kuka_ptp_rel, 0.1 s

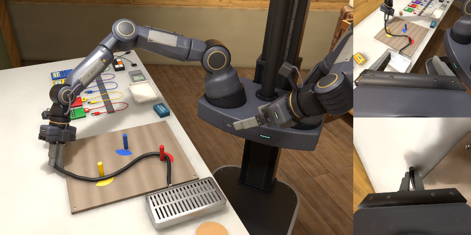R joints 55 58 44 60 141 -40 78, 630 -514 28, 53 12 -84, -84 21 -50, 12. L joints -9 23 -6 87 35 79 67, 460 67 298, -12 -78 -61, -96 24 -12, 110. Torso joints 484. Camera 1200 241 832, -71 -38 -59, -47 88 0

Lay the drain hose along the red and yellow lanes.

R: PTP_REL {A1 -0.02, A2 -0.02, A3 0.01, A4 -0.04, A5 0.01, A6 -0.05, A7 0.00}
R: GRIP(23.8)
